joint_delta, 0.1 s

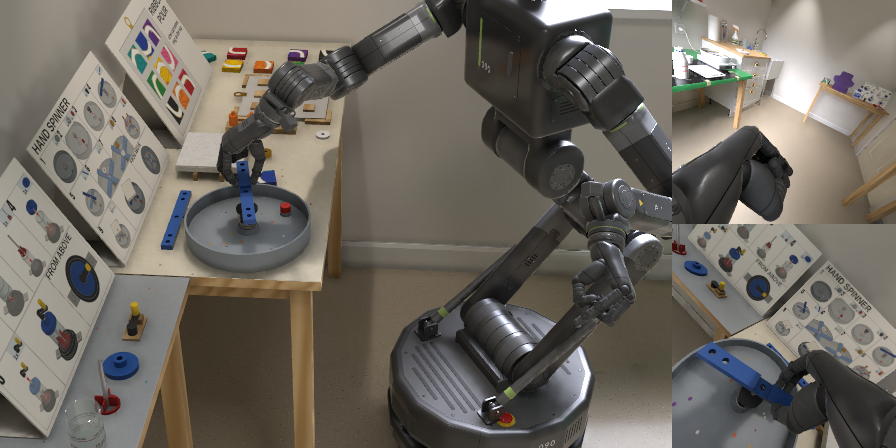R joints 64 9 -50 77 18 -94 56, 616 -64 122, 0 0 -100, 97 -26 0, 18, tips 15 29 124, 23 62 125, 7 62 125, -10 43 56, -22 42 51. L joints -32 32 52 133 10 -72 111, 290 608 164, 80 19 -57, 23 -97 0, 0, tips 21 -44 81, 17 -48 124, 6 -44 74, -10 -41 66, -22 -39 60. Torso joints 281. Base. Camera 1117 1516 1162, -33 -75 -57, -91 41 0

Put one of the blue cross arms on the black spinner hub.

R498501500500499503500485t503525491i498486495m500490496r500499501l501499501 Lt500500500i499500500m500500500r500501500l500500500
